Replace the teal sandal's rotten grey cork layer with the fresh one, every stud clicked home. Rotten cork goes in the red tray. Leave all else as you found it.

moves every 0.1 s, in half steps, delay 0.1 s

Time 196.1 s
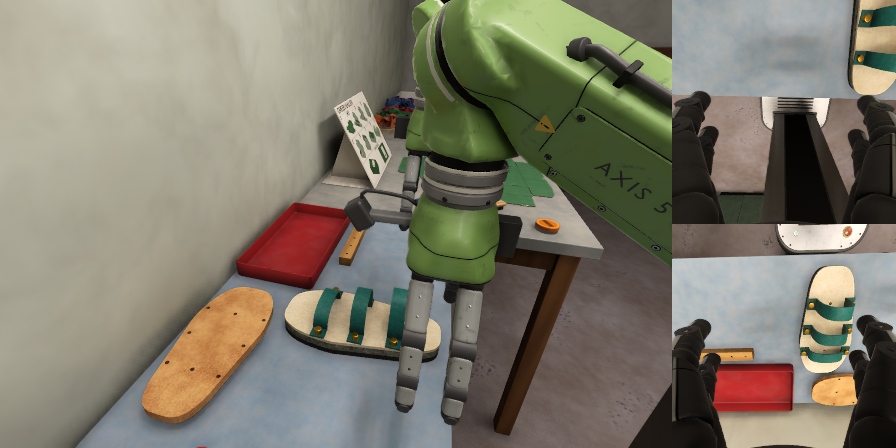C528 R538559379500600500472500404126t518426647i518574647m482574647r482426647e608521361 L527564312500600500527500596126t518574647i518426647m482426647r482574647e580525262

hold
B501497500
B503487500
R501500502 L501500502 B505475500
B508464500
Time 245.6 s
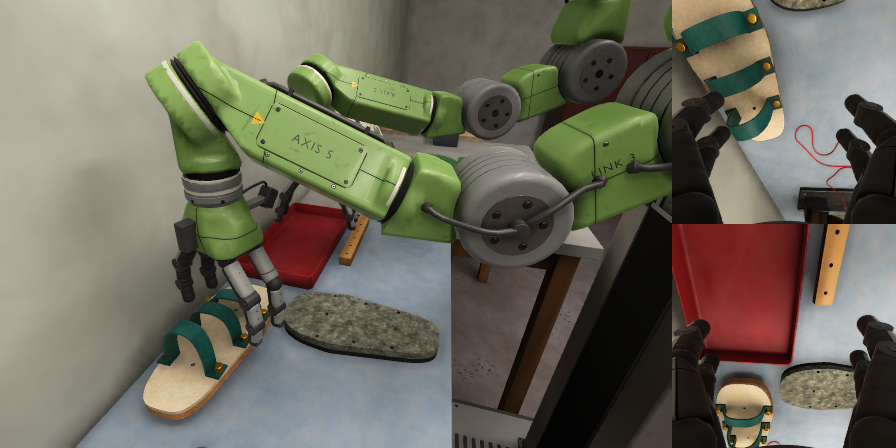C528 R494581410500600500598500481126t518426646i518574647m482574647r482425646e570527415 L475576339499600500576500435108t519563647i518438647m482438647r482562647e548536327

R505500493500490500500t500505501i500493502m500493502r500507502 L590502553501548497500
R508500485500478500500t500502500i500499500m500498500r500502500 L592504548501550497500
R512502475500464500500 L593510541500552500500
R512502468500452500500 L593516534500552500500
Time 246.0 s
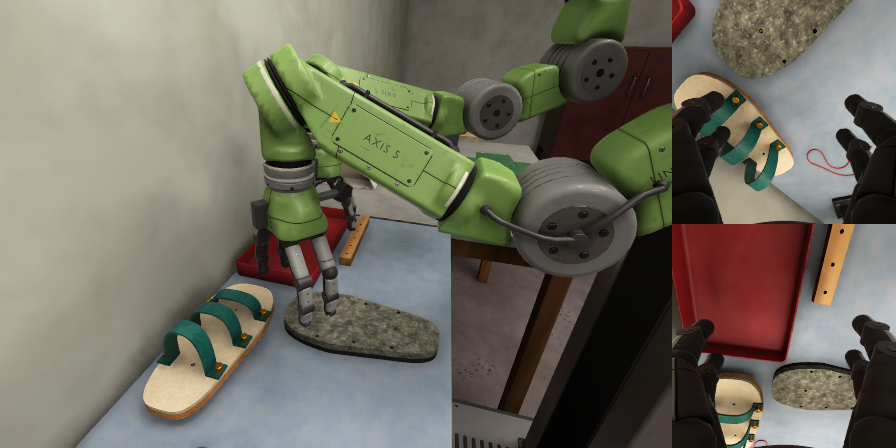C528 R495581407501600500600499496126t518428647i518571647m482571647r482429647e571527414 L494577349499600500547500412108t519563647i518438647m482438647r482562647e564539327

R514502463500446500500 L593522525500552500500
R515504460498442501500m500501500 L591526517502552499500
R514504458498442501500 L591528512500552500500
R513504457500442500500 L590528510500552500500
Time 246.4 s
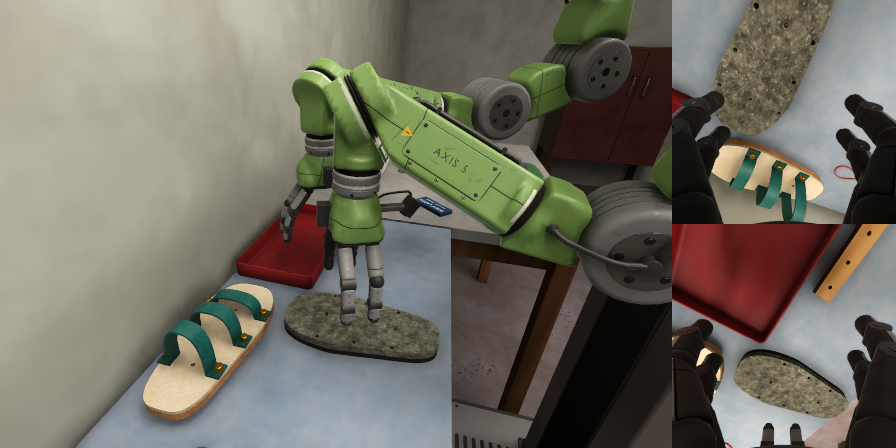C528 R498582398500600500592500539126t518428647i518572647m482573647r482428646e573527412 L513582353498600500510500401108t519563647i518438647m482438647r482562647e580543320

R514506451500442500500 L585526511500548500500
R514506442498442501500 L577524508500544500500
R513510432498442501500 L561518508500534500500
R513512423499442498500 L544512506500524500500
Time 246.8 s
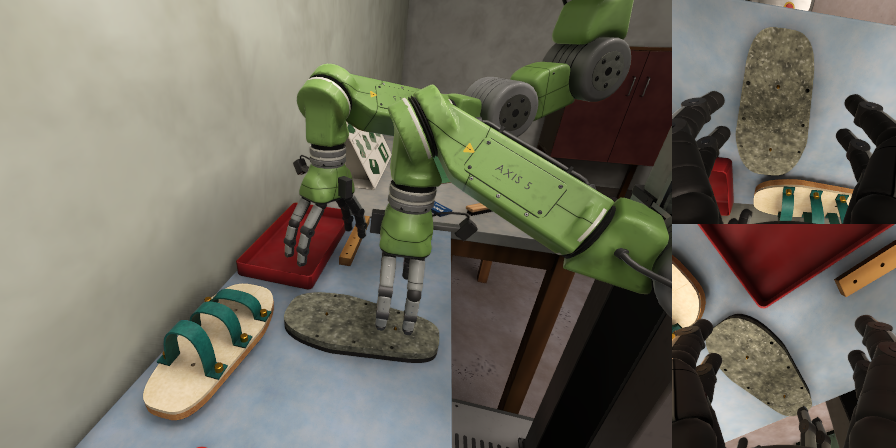C528 R500584386500600500567500575126t518428647i518572647m482573647r482428646e574526408 L529587355497600500478500403108t519563647i518438647m482438647r482562647e591544311

R512514414499446498500 L524506503502514499500
R510516413497450499500
R509514429497460499500
R508508448497472499500
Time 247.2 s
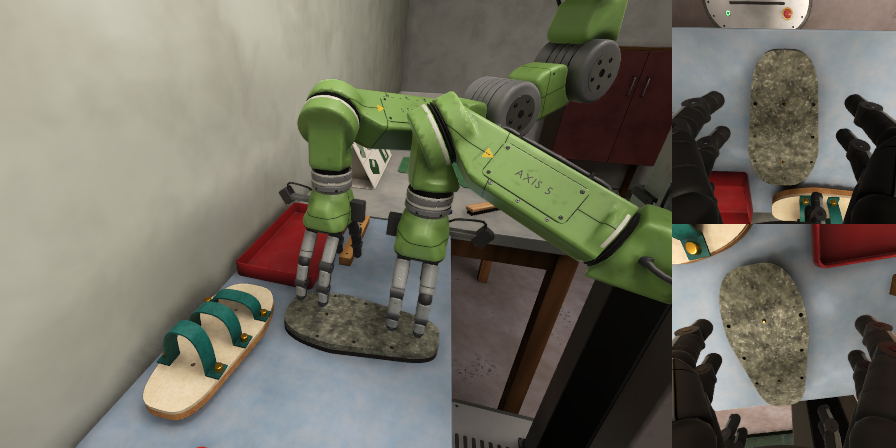C528 R502588368502600500534499594126t518428647i518572647m482573647r482428646e571525402 L532588356497600501472501404108t519563647i518438647m482438647r482562647e593544309

R505502472498484501500
hold
L503500501
hold
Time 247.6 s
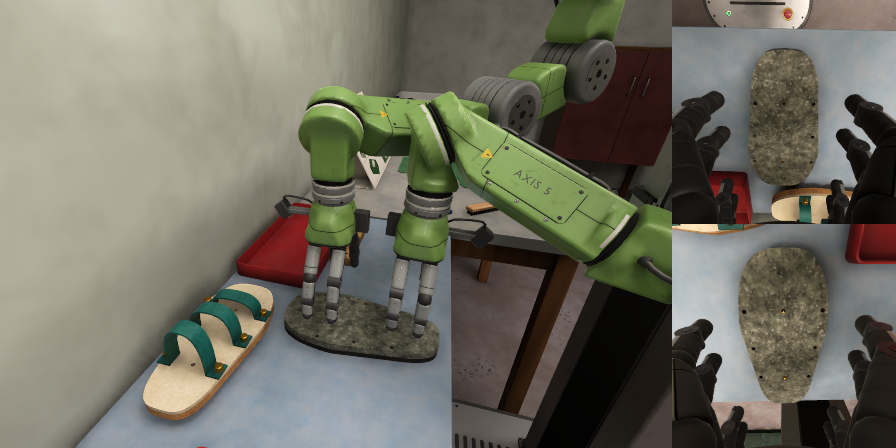C528 R503588364502600500527500596126t518428647i518572647m482573647r482428646e570525400 L532588356497600501472501404108t519563647i518438647m482438647r482562647e593544309

hold
hold
L501500502
hold
hold
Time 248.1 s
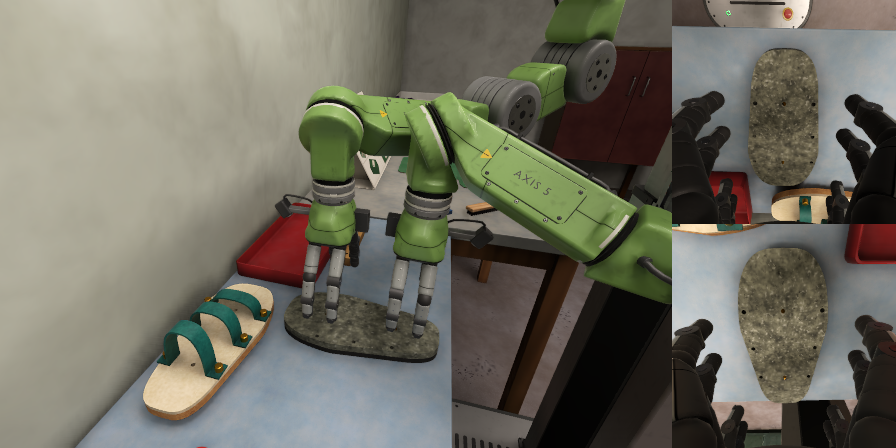C528 R503588364502600500528500596126t518428647i518572647m482573647r482428646e570525400 L532588356497600501472501404108t519563647i518438647m482438647r482562647e593544310

hold
R503514501 L503514501
R504530500 L503532501
R504542500 L500546500
R504548498 L500554500
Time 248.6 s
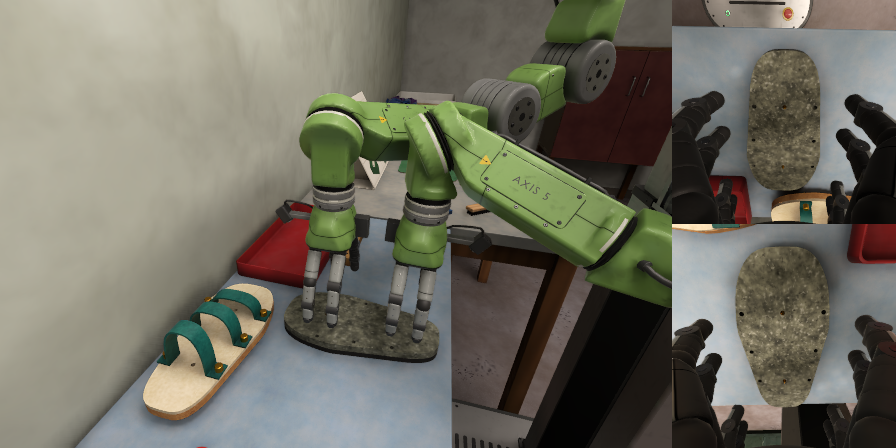C528 R503593364502600500528500596126t518428647i518572647m482573647r482428646e570527400 L532593356498600501472501404108t519563647i518438647m482438647r482562647e594546309

R504546500 L500552500
R504538500 L500542500t500496500i500502500m500502500r500498500
R503532501 L503538501t500494500i500504500m500505500r500496500
R503528501t500503500i500497500m500498500r500503500 L503532501i500504500
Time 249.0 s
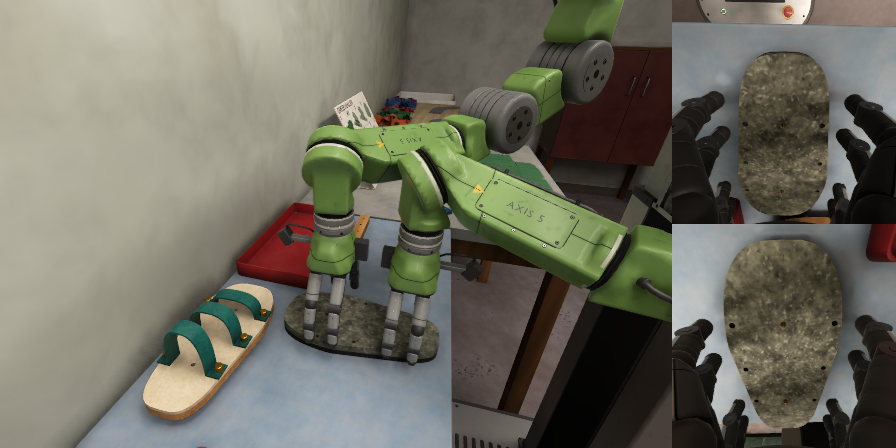C528 R503602364502600500528500596126t518428647i518572647m482573647r482428646e570530400 L532604356498600501472501404105t519560647i518439647m482439647r482561647e594547309

R503516501t500505500i500495500m500495500r500505500 L503522501i500504500m500505500r500496500
Rt500505500r500505500 L503514501t500499500i500504500m500505500r500496500
R503500501t500504500i500496500m500496500r500505500 Lt500498500i500505500m500505500r500496500
Ri500496500m500496500r500501500 Lt500497500i500506500m500501500r500496500
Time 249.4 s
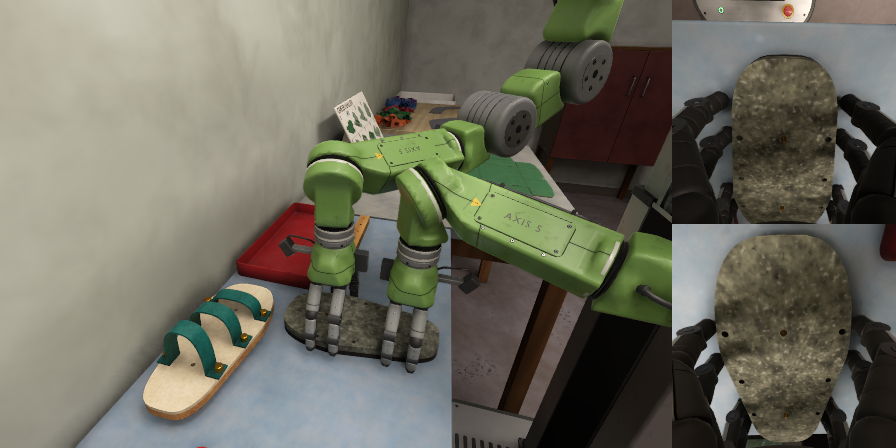C528 R504605364502600500528500596118t518433647i518567647m482568647r482432646e570531400 L532607356497600501472500404099t519558647i518443646m482445647r482557647e594547309

Rt500502500i500496500m500501500 Lt500495500r500499500
Rt500503502i500493502m500493502r500509503 Li500507500r500500501
Rt500514503i500478503m500476503r500527503 Lt500494500i500507501
Rt500525503i500462502m500460502r500542501 Li500508501
R500498500t500528502i500457500m500457501r500546500 L504508498500500500500i500508501
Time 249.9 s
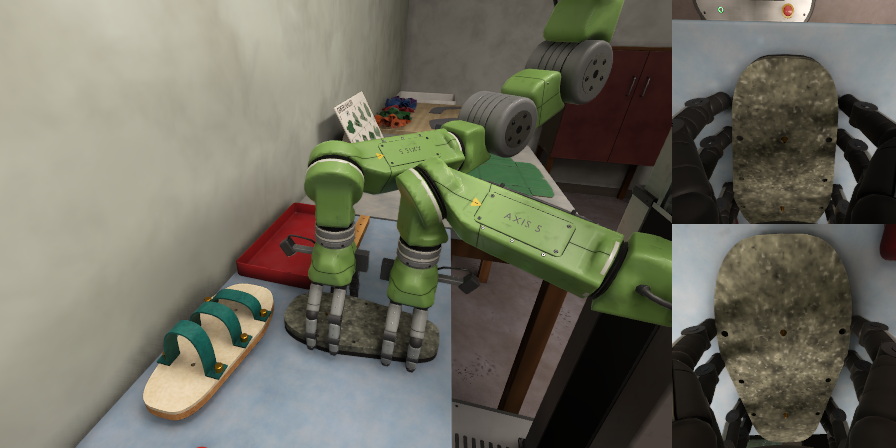C528 R504605364502600500528500596112t519436648i518564647m482565647r482434647e570531400 L532607356497600501472500404093t519554646i518445646m482445647r482558647e594547308

R500496500 L503508496t500497501r500501500
R500494500m500457501
R502490499501500502500
R502484499500500504500 Lt499502500
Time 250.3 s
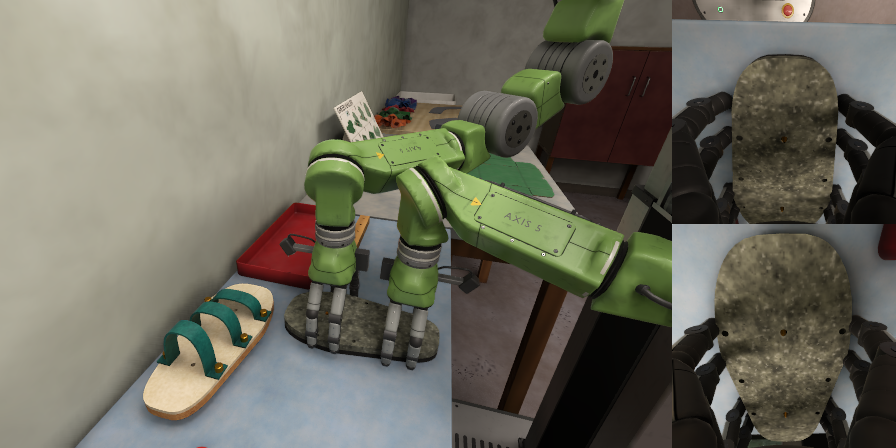C528 R504604364501600500528500596111t519437648i518563647m482565647r482435647e571531400 L532607356497600501472500404090t519552646i518446646m482445646r482558647e594547309

R502482499501500506500
R503480501503500505500 Li500507501
R504478500502500504500 Li500507501
R504480498502500504500 Lt500497501i500509501m500507501r500493501
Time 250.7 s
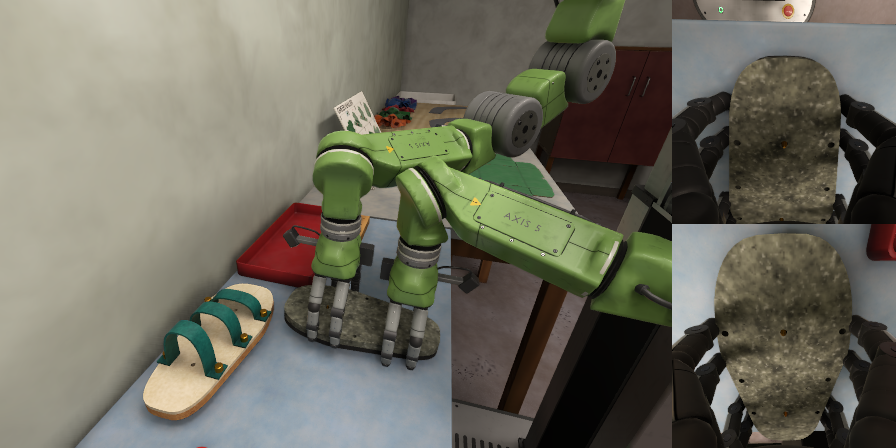C528 R504601364497600501528500596111t519437648i518563647m482565647r482435647e573531401 L532607356497600501472500404090t519553646i518447646m482445647r482559647e594547309

R504484498502500504500 Lt500486501i500524500m500523500r500477501
Lt500475499i500539496m500537496r500462498
Lt500473497i500540493m500539494r500460496
Li500534494
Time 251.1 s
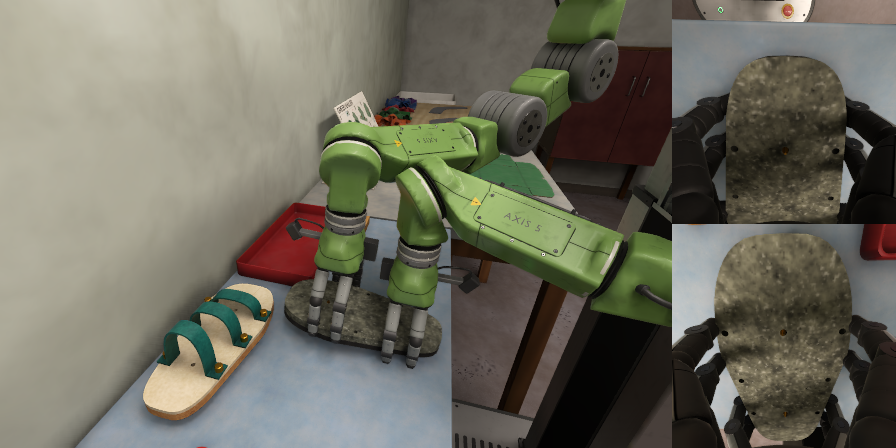C528 R504599364494600502528500596111t519437648i518563647m482565647r482435647e574531401 L532607356497600501472500404076t519548647i518456646m482452647r482552647e594547309

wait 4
L502506499t500479499i500530496m500534496r500467497
L502504499t500490500i500514500m500516500r500485501
L502502499t500501500i500500501m500500501r500500501
L502498499i500499500m500499500r500501500
R503494501 Lt500501500i500499500r500501500
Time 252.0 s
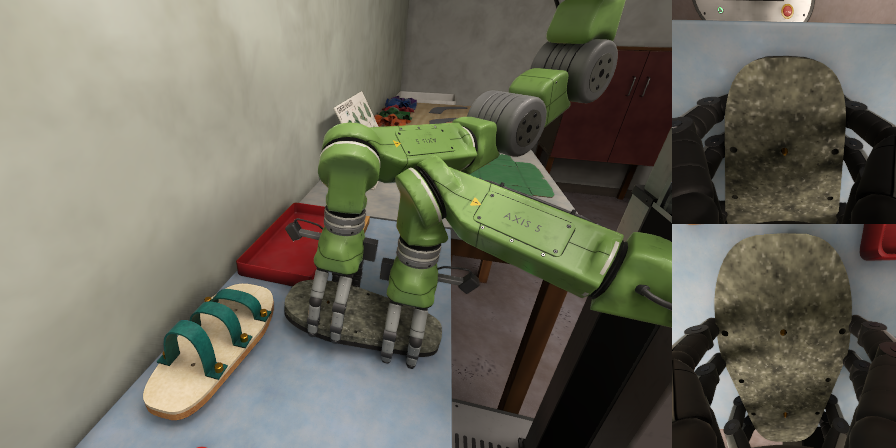C528 R504599364495600502528500596111t519437648i518563647m482565647r482435647e574531401 L532607356497600501472500404080t519550647i518454646m482449647r482553647e594547309

R503492501 L504492500t500501500i500499500m500499500r500501500
R503488501 L508476498t500503500i500498500m500498500r500503500
R501486502 L511466499t500509500i500487500m500492500r500510500
R501490502 L509474500t500507500i500485500m500492500r500508500
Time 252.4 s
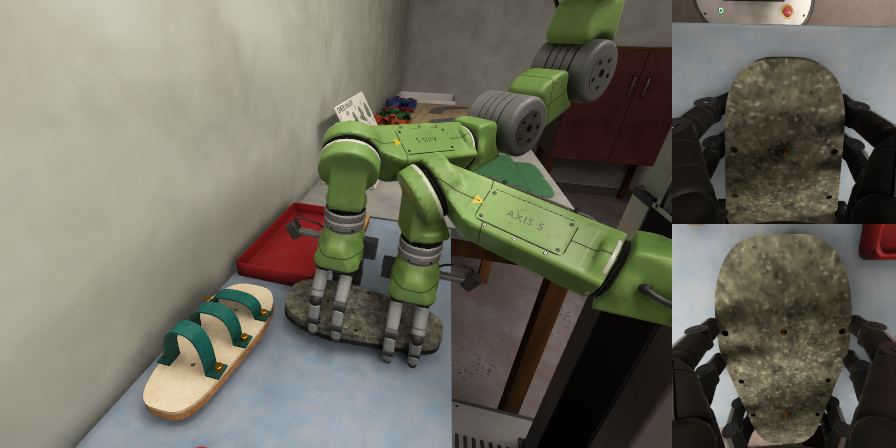C528 R504597364495600502528500596111t519437648i518563647m482565647r482435647e574530401 L532604355497600501472500404085t519553647i518451646m482446647r482556647e595546308

Li500490500r500504500
Li500498500m500499500r500498499
Li500502500m500501500r500497499
Lm500502500
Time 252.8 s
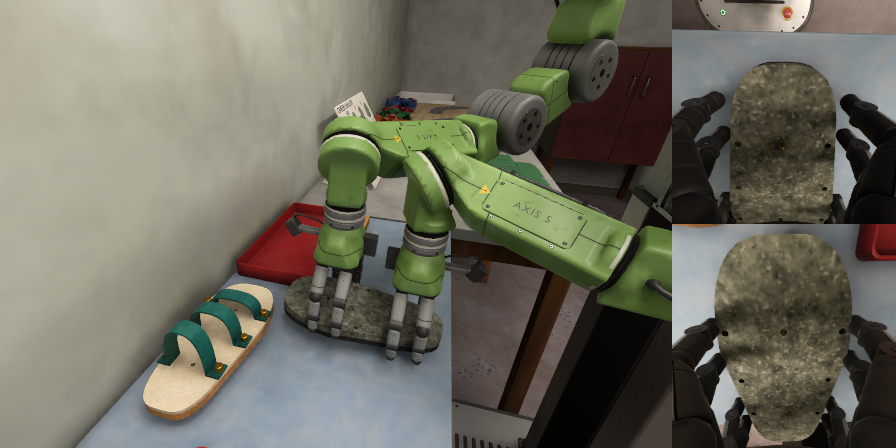C528 R504597364495600502528500596111t519437648i518563647m482565647r482435647e574530401 L533602355497600501472500404103t519558647i518439646m482440647r482560647e595546308

Lr500499500
hold
L503498501t499503500i500498500m500498500r500502500
R503492501 L506472499t499508500i500493500m500492500r500508500
R503484501 L511440499t500513500i500487500m500487500r500513500
R495474503498500496500 L508420498t500512500i500488500m500488500r500512500
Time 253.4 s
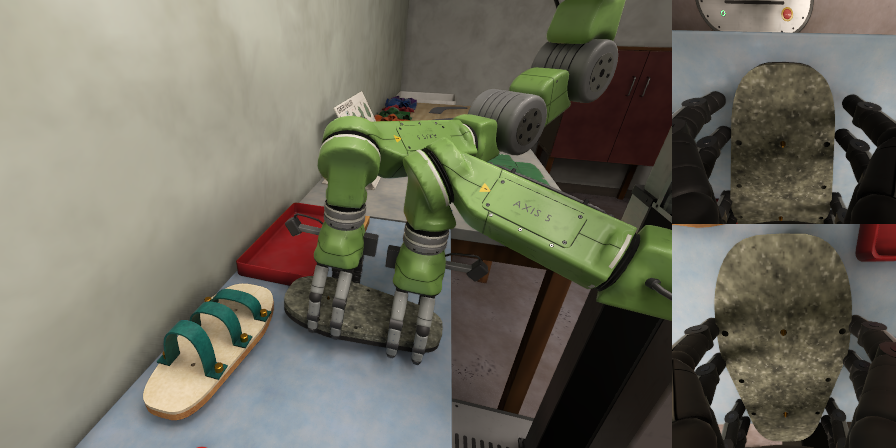C528 R504596364495600502528500596111t519437648i518563647m482565647r482435647e575530401 L534598355497600501472500404112t518564647i518436647m482435647r482564647e595545307

R484468509497502490500 L503414501499500498500
R479468525497506490500 L489430506498500496500
R483476544498512492500 L475456509497500495500
R488484570499520494500 L477478508497500495500
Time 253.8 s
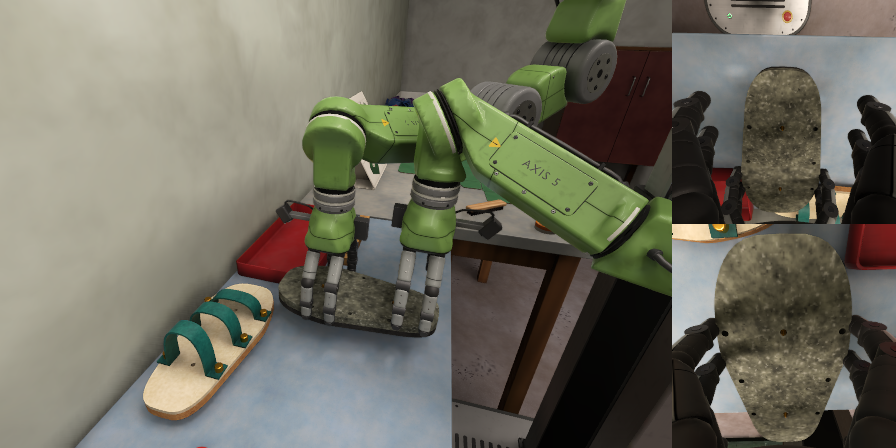C528 R501590368500600500531500595111t519437648i518563647m482565647r482435647e570527402 L532582355498600501472500404126t518574647i518426646m482426647r482574647e591541311

R491488593500528496500
R494488603500532496500 L501498502500500500500
R495488605500534496500
R493492604501538497500
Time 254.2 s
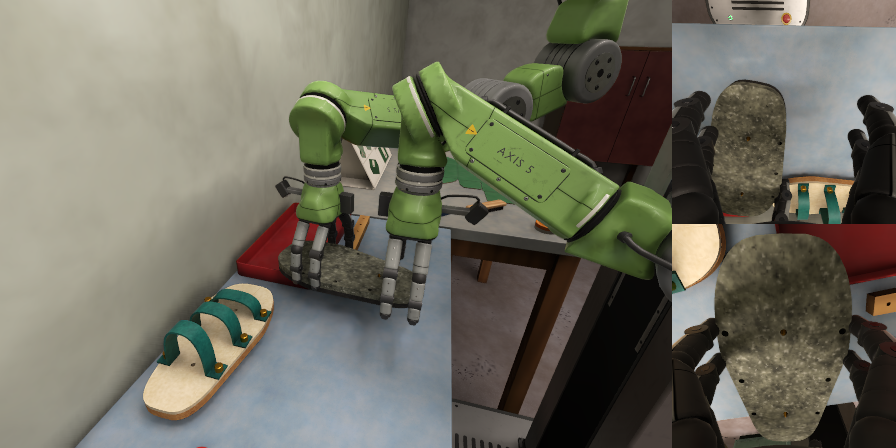C528 R499588388504600499551499586111t519437648i518563647m482565647r482435647e571527409 L530580356500600500472500404126t518574647i518426646m482426647r482574647e589541313

R490492603501544497500t499526502i501457500m501457501r501546500
R487494594501548497500
R484498579501552497500
R484500568502554499500
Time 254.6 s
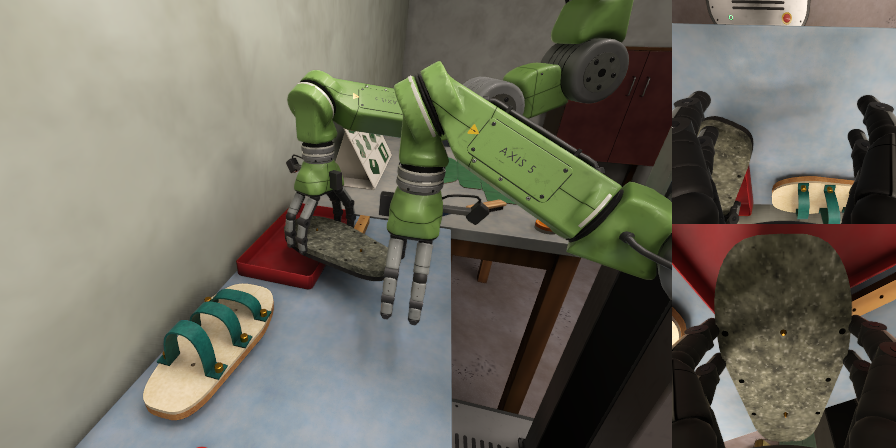C528 R496587409505600497577498564111t518436648i518563647m482565647r482435647e569527416 L530580356500600500472500404126t518574647i518426646m482426647r482574647e589541313

R485500560501554502500
R486498558501552502500
R488498557500552500500
R485500556500554500500
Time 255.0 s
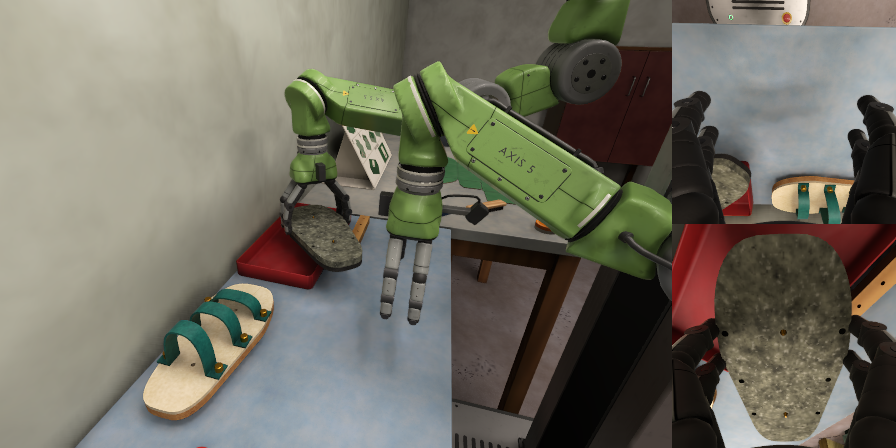C528 R492587422503600496596498528111t518436648i518563647m482565647r482435647e567528420 L530580356500600500472500404126t518574647i518426646m482426647r482574647e589541313

R485500556501554502500
R486498553499550503500
R486498551499546503500
R488498541501540502500
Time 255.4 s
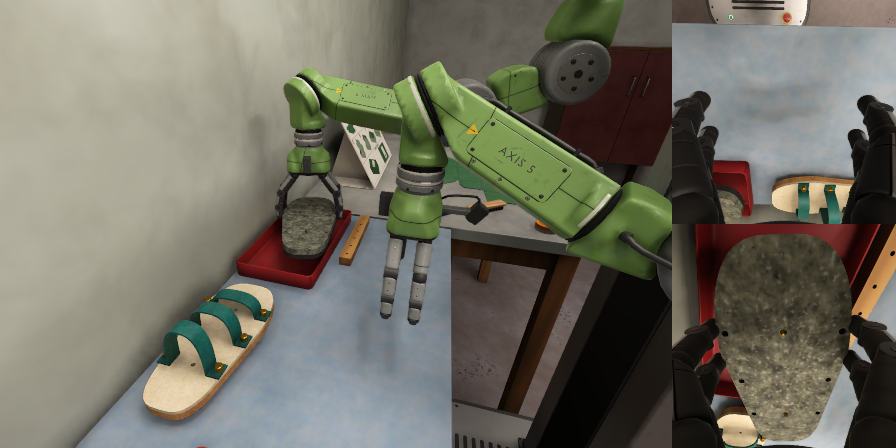C528 R488588434500600495599499489111t518436648i518563647m482565647r482435647e564528425 L530580356500600500472500404126t518574647i518426646m482426647r482574647e589541313

R493498529500530500500
R498498517500516500500
hold
hold
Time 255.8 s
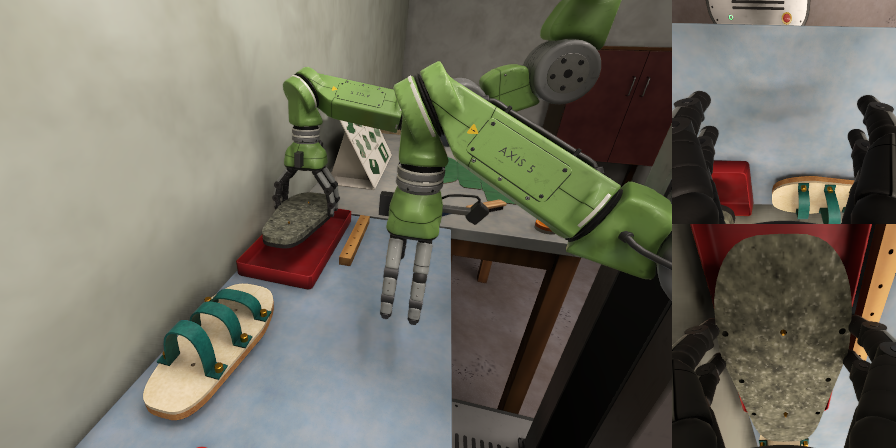C528 R487588440500600495595499470111t518436648i518563647m482565647r482435647e562528426 L530580356500600500472500404126t518574647i518426646m482426647r482574647e589541313

hold
hold
hold
R501496497
hold
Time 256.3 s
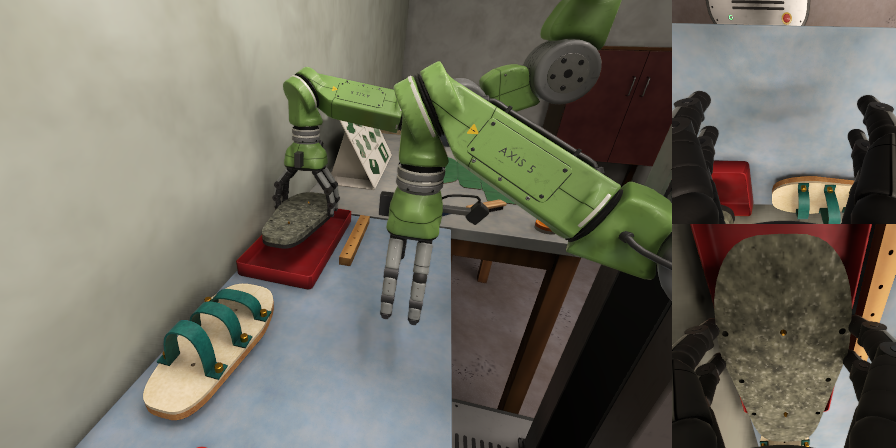C528 R487588440499600495596499471111t518436648i518563647m482565647r482435647e562528426 L530580356500600500472500404126t518574647i518426646m482426647r482574647e589541313

hold
hold
R506498490498492501500
R509498479498480501500
R511500467501470502500
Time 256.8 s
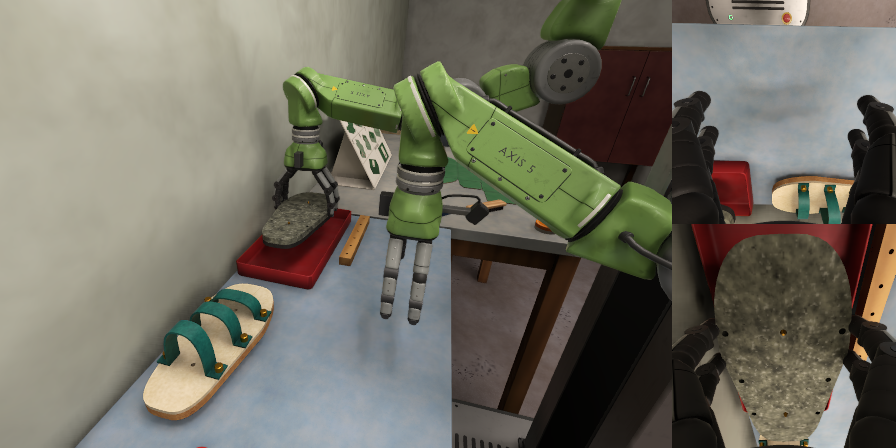C528 R487588438500600495597499475111t518436648i518563647m482565647r482435647e563529425 L530580356500600500472500404126t518574647i518426646m482426647r482574647e589541313

R514500458501462502500
R516500450500456500500
R518500449499452498500
R516500450500452500500
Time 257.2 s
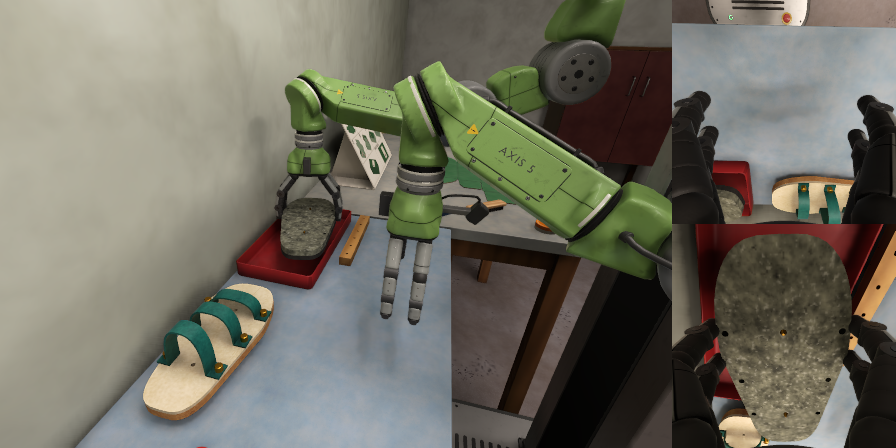C528 R490589429501600496600500505111t518436648i518563647m482565647r482435647e566529422 L530580356500600500472500404126t518574647i518426646m482426647r482574647e589541313

R517502448500452500500
R517500448500452500500
R518500449499452498500
R517500448499452498500
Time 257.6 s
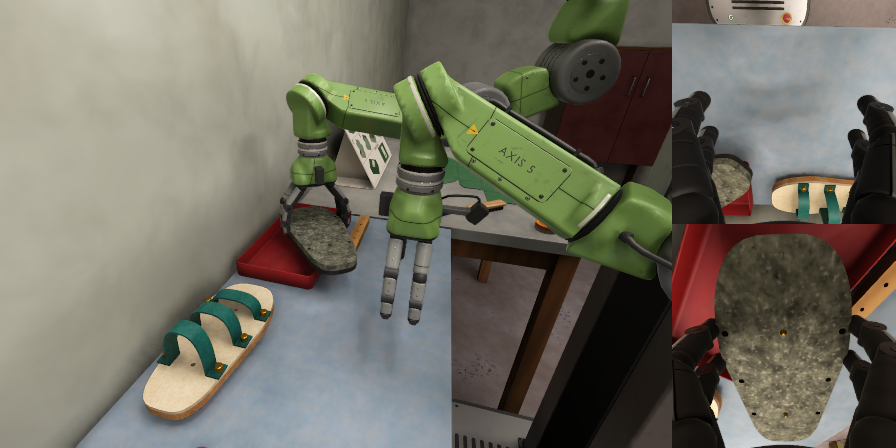C528 R493590418502600497591499541111t518436648i518563647m482565647r482435647e569529418 L530580356500600500472500404126t518574647i518426646m482426647r482574647e589541313

R518502445500452500500
R519504438500452500500
R518504429500454500500
R517506414498458501500
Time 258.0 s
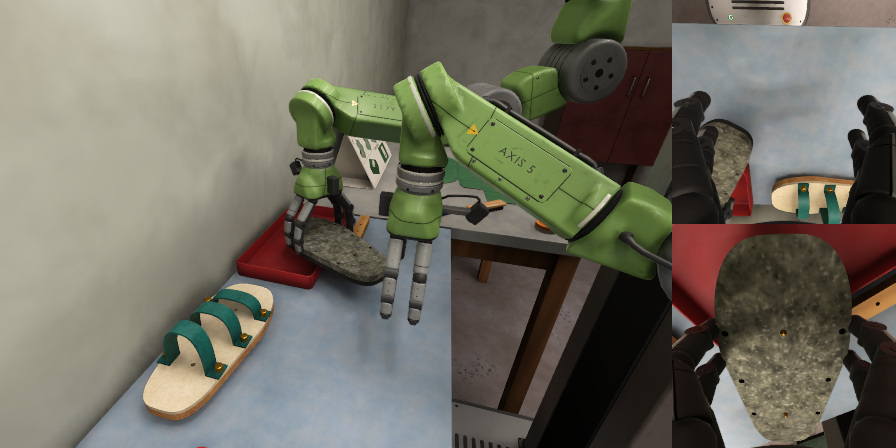C528 R497591405503600499570498571111t518436648i518563647m482565647r482435647e572529413 L530580356500600500472500404126t518574647i518426646m482426647r482574647e589541313

R516506403497462499500
R514508397497466499500
R514508397497468499500
R514508399496470500500
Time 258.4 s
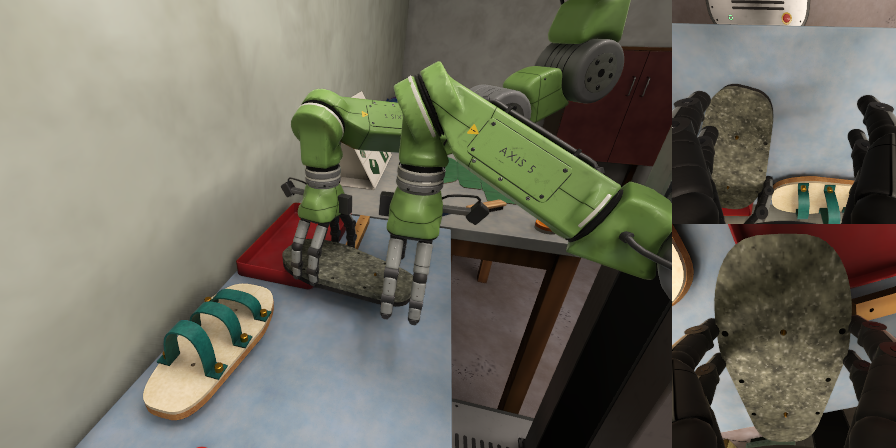C528 R500593384504600500547499588111t518436648i518563647m482565647r482435647e571529406 L530580356500600500472500404126t518574647i518426646m482426647r482574647e589541313

R513510406496472502500
R515518431498478501500
R514528454498486501500t500525502i501456500m501456501r501546500 L504500500t500497500i500503500m500503500r500497500
R511534478 L512510498501500502500t500495500i500505500m500505500r500495500
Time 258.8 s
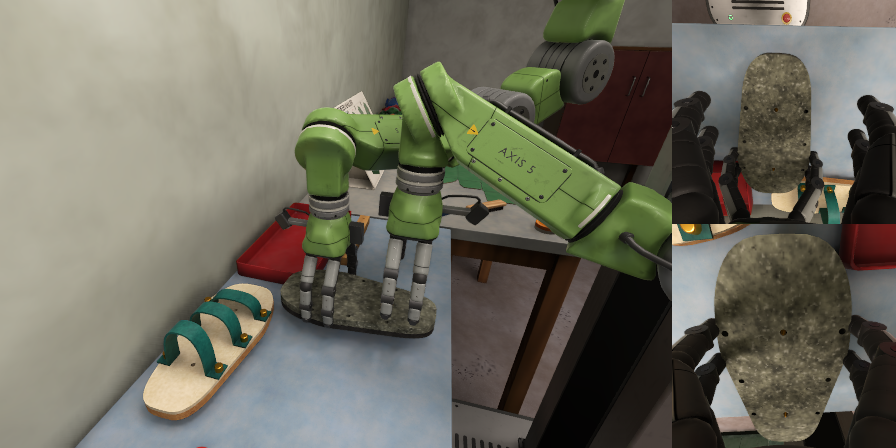C528 R503597366503600500529499596111t518436648i518563647m482565647r482435647e570530400 L530580356500600500472500404126t518574647i518426646m482426647r482574647e589541313

R508534493 L520522496500500504500t500495500i500505500r500495500e524502478
R505528502498500501500 L520534498501500506500t500496500i500504500m500504500r500496500
R505522502t499519502i501467502m501467502r501535502 L513542500t500499501i500504501m500503501r500496501
R504512503t500506501i500489502m500489502r500512502 L504544500t500490502i500517503m500517503r500483503
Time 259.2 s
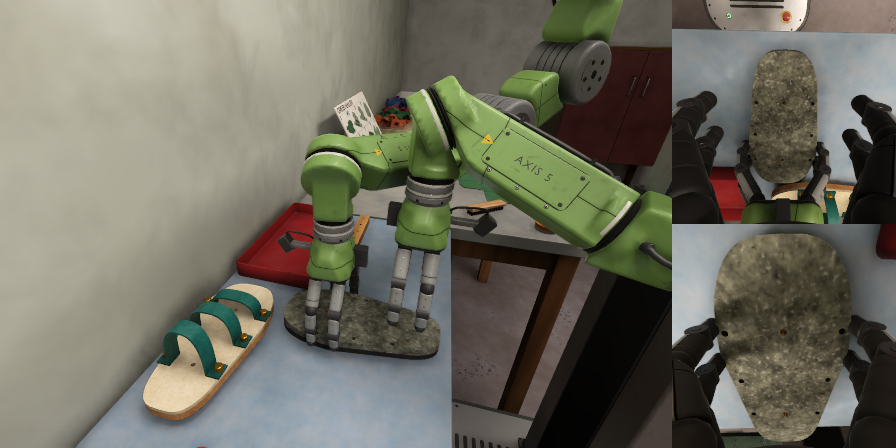C528 R504604364503600499528500596111t519436648i518563647m482565647r482435647e570533400 L533586355497600501472500404119t518568647i518433647m482432647r482567647e594542309

R501502502500500500500t500499500i500501500m500501500r500499500 L498548501t500499500i500502500m500501500r500498500
Rt500499500i500501500m500501500r500499500 L496548502t500491502i500514502m500514502r500486502
Rt500499500i500501500m500502500r500499500 L496546502t500504499i500492498m500493498r500508498
Rt500498501i500502501m500502501r500498501 L497540504t500504498
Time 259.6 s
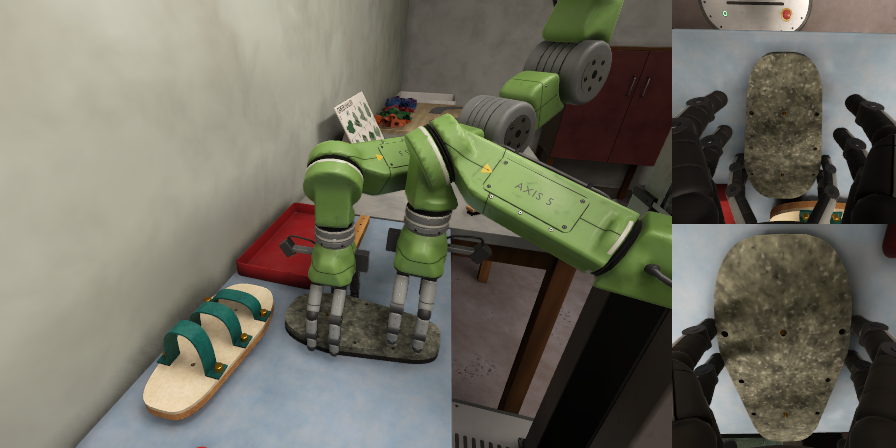C528 R504605364503600499528500596116t519434647i518566647m482567647r482432646e570533400 L532596355497600501472500404101t518561649i518444649m482443649r482556649e594545308

Rt500494500i500505500m500505500r500495500 L495534503
R498498501i500505500 L493528504
R495498503499500498500t500497499r500498500 L491524505
R491496505500500496500 L487514505
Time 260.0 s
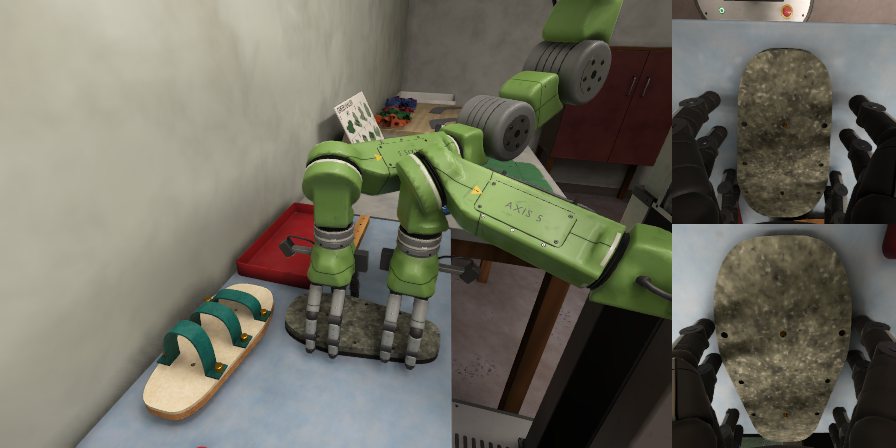C528 R503605364503600499528500596126t519428647i518571647m482572647r482427646e569532400 L531604356497600501472500404116t518566646i518434647m482434647r482566647e593546309

R487496505499500494500i500501500 L483508507
R487496505 L482504505
R491498505498500496500 L482504505
R496500502 L491500505
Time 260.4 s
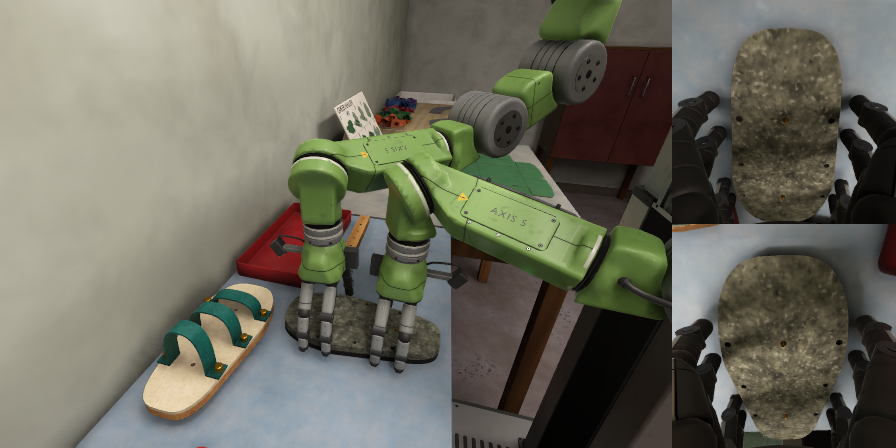C528 R500605365507600498528500596126t519428647i518572647m482573647r482427647e565530399 L527606357497600501472500404116t518566646i518434647m482434647r482566647e591547312

L499498503
hold
hold
Rt500505500i500496500m500496500r500505500 L502502499t500492501i500505500m500504500r500496500
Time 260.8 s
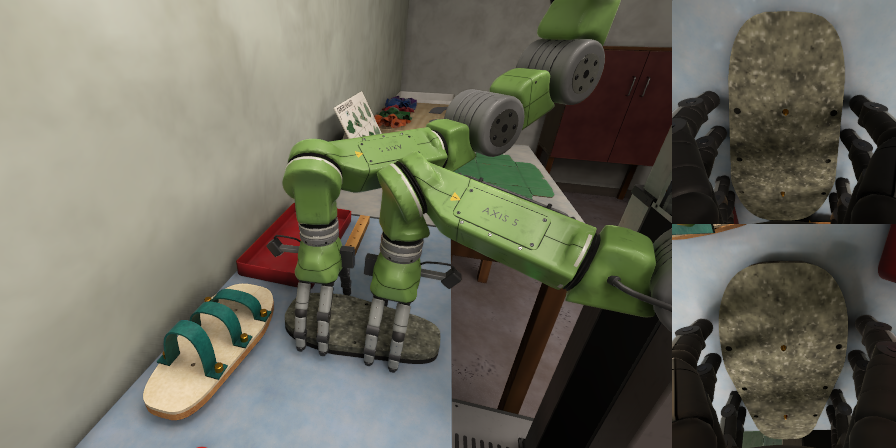C528 R500605365507600498528500596126t519428647i518572647m482573647r482427647e564530399 L526606357497600501472500404116t518566646i518434647m482434647r482566647e590547312

R502496499501502502500 L501506497500502500500
Rt500504500i500496500m500496500r500504500 Lt500495500i500505500r500496500
Rt500503500i500497500m500496500r500504500 L503502501i500504500m500503500r500496500
Ri500497500m500501500r500505500 Li500504500m500503500r500496500
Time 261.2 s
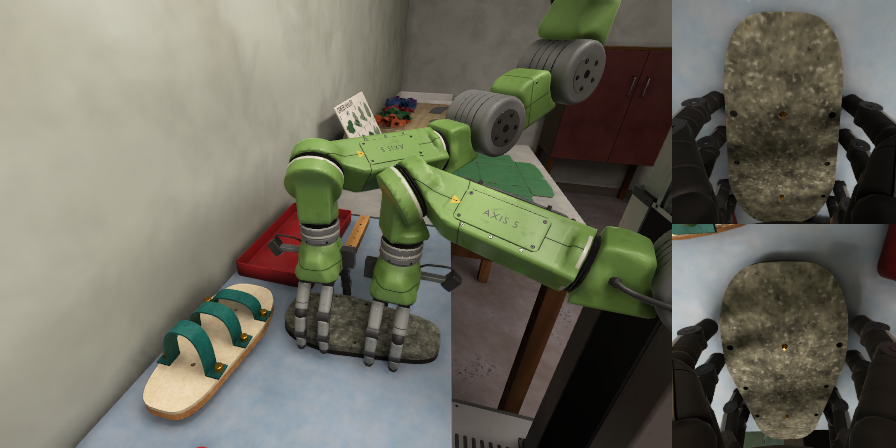C528 R500605365507600498529500596118t519433647i518568647m482569647r482432647e565530399 L526607357497600501471500404104t518560647i518439647m482438647r482561647e590548312

Rt500502500i500497499r500499500 Lt500498500i500505500m500503500r500496500
Rt500502500i500497499m500501500r500499500 Lt500497500i500505500m500503500r500501500
Rt500502499i500496499 L502502499t500496500i500506500m500499500
Rt500502500i500495500 L502506499t500496500i500506500
R503496501499500503500t500502500i500500501 L503508501i500506501
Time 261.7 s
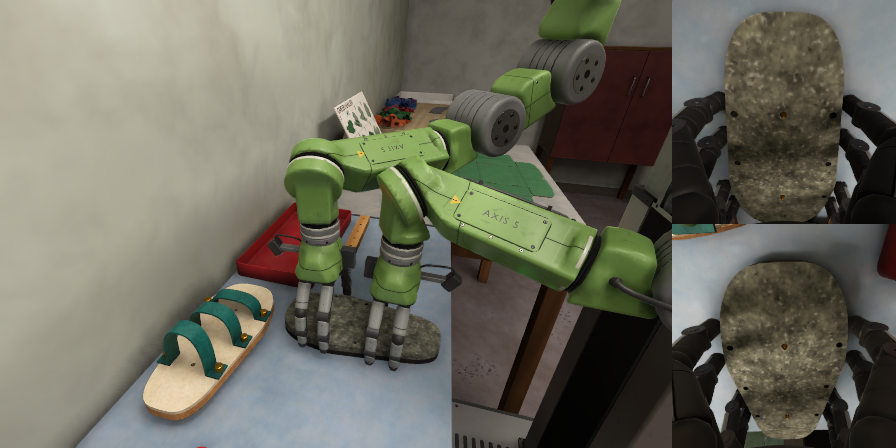C528 R500605365507600498529500596110t519437646i518563646m482570647r482432646e565530399 L526607357497600501471500404099t518558646i518443646m482440647r482561647e590548313

R502492499t500509502i500483502m500483503r500518503 L503510501t500496501i500507501
R502490499502500504500t500522502i500464501m500464504r500537503 Li500507501m500499500
R503488501502500504500t500532501i500449496m500450501r500551500 L502512499i500507501
R503488501500500504500r500550499 Lt500496500
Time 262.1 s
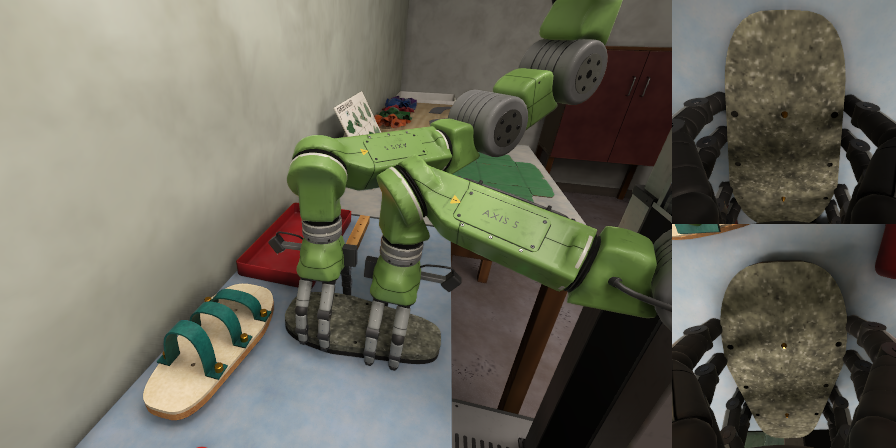C528 R500603365504600499529500596106t519439647i518561647m482566647r482434647e566531399 L526607357498600501471500404099t519558646i518443646m482439647r482561647e590548313

R502486499500500504500m500453500r500550499 L502514499i500508501
R502486499503500505500i500452496
R502484499503500505500 Lt500500501
R502484499502500504500 Lt500494501i500512501m500508501r500491501
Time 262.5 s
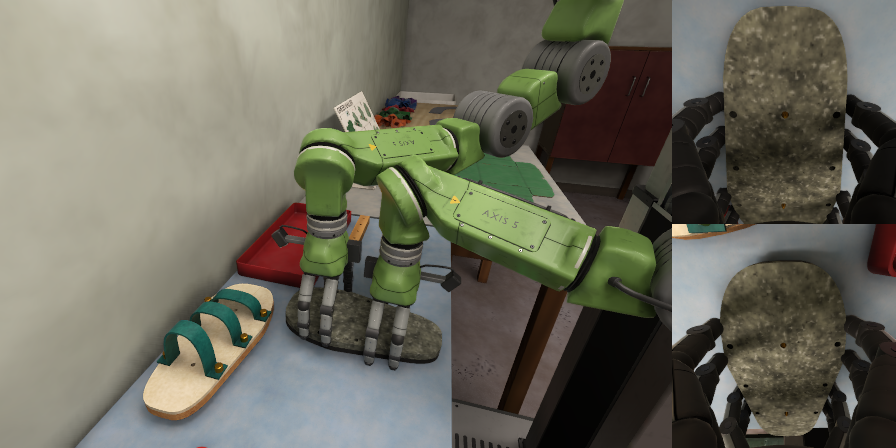C528 R501601364501600500529500596105t519439648i518560647m482565648r482434647e569531400 L526607357498600501471500404098t519558646i518443646m482439647r482562647e590548313

R503488501502500504500 Lt500481501i500529500m500527501r500472501
R502490499 Lt500469499i500545495m500544498r500455498
R503494496498500501500t500528498i500455492m500454496r500541494 Lt500467498i500546493m500546496r500451496
R507502492t500516494i500467488m500462490r500521492
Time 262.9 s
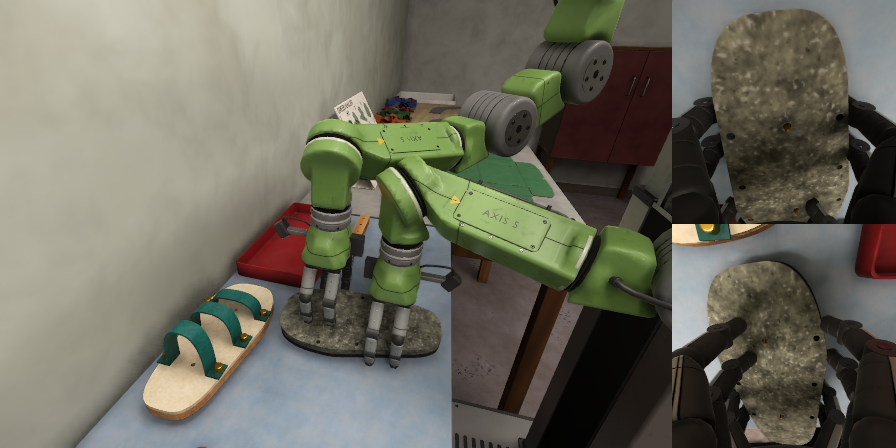C528 R500598366498600501528499596050t519468648i518534648m482543650r482476647e570531400 L526607357498600501472501404077t518551646i518458645m482454647r482561647e591547313

Rt500510495m500466490r500512494 Li500533494
Rt500505497i500476490m500470491r500505498 Lm500528497
Rt499500500i500479492r500499501
R499500498500500500500t500499501 L499500498500500500500
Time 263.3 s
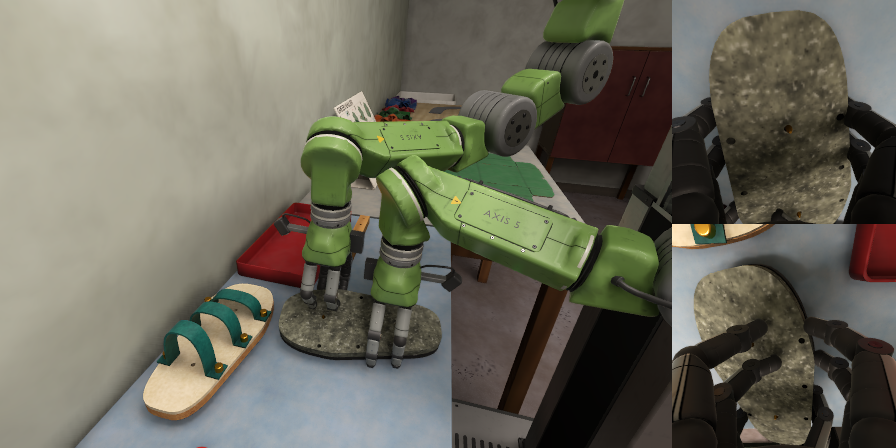C528 R500598367497600501528499596030t519479643i518525645m482535648r482490641e570531400 L526607356498600501475501403075t519551646i518460645m482459646r482561647e591547313

hold
Rt500520493i500467485m500458481r500523489
Rt500525490i500469485r500525487
Ri500470485m500462482r500520490
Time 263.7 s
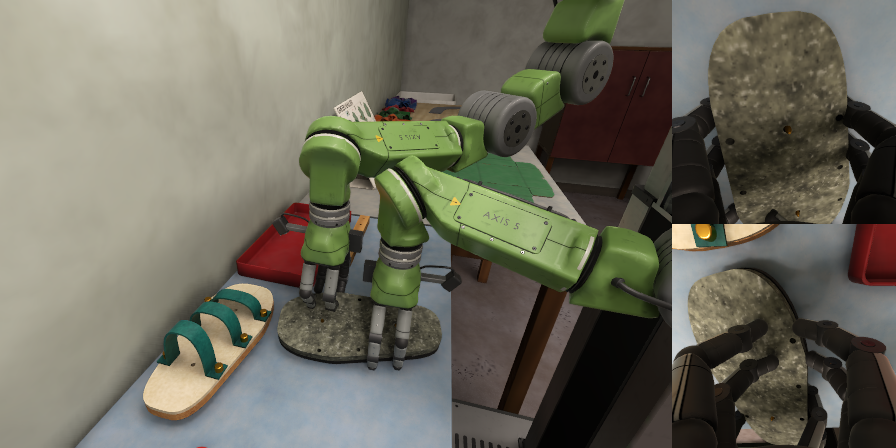C528 R500598368497600502527499596007t518488641i518511641m482523645r482498637e570531401 L526607355499600501479501402075t519551646i518460645m482459647r482561647e591547313

Rt500509498i500476487m500468484r500505499
Rt500504500i500479489m500471486r500497504 Lt500481500i500523498m500520499r500464500
R503496489t500486509i500499502m500490498r500481512 Lt500494500i500507500m500506500r500490501
R504494491t500452514i500539511m500528507r500450519 Lt500501500i500500501m500500501r500500501
